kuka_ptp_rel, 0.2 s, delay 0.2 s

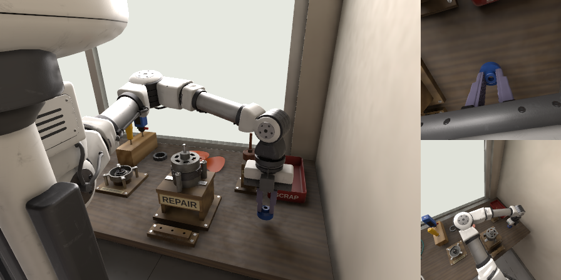R joints -8 104 93 118 79 81 72, 511 -336 56, 0 0 -100, 0 -100 0, 19. Torso joints 565. Base. Camera -4 -356 471, 87 28 -41, 29 -96 -3

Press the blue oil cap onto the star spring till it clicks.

PTP_REL {A1 -6.22, A2 1.01, A3 -3.50, A4 0.41, A5 -2.45, A6 2.40, A7 5.05}
GRIP(13.0)
